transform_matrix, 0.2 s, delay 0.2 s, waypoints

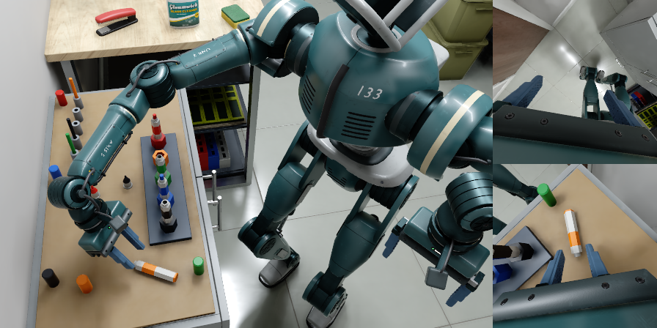R 570 -151 66, -22 44 -87, 90 44 0, 39. L 298 320 277, 0 0 -100, 0 -100 0, 110. Base. Camera 751 322 939, -48 -43 -77, -70 71 4
right matrix: -0.384 0.897 -0.220 0.570 0.779 0.443 0.444 -0.151 0.495 -0.001 -0.869 0.066; gripper: 0.039
left matrix: 1.000 0.000 0.000 0.298 0.000 -1.000 0.000 0.320 0.000 0.000 -1.000 0.277; gripper: 0.110
base: 0.000 0.000 0.000

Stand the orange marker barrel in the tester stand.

right matrix: -0.380 0.899 -0.216 0.564 0.781 0.437 0.446 -0.138 0.495 0.000 -0.869 0.041
left matrix: 1.000 0.000 0.000 0.298 0.000 -1.000 0.000 0.320 0.000 0.000 -1.000 0.276
